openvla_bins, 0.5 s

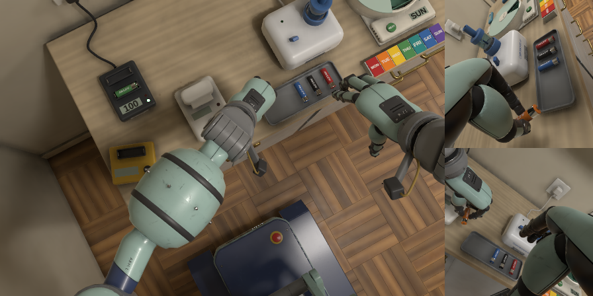R 230 -45 710, 0 14 99, -48 -87 12, 96, tips 15 -12 123, 21 106 124, 4 106 125, -13 107 122. L 58 -87 858, -14 0 99, -65 76 -9, 2, tips 15 -35 124, 16 -58 126, 7 -45 62, -10 -43 56. Camera 930, 0 -14 -99

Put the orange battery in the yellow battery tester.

128 128 128 128 128 128 255 128 128 128 128 128 128 128 128 128 128 128 128 43 157 122 127 120 65 0 128 128 128 128 128 128 128 128 128 128 128 128
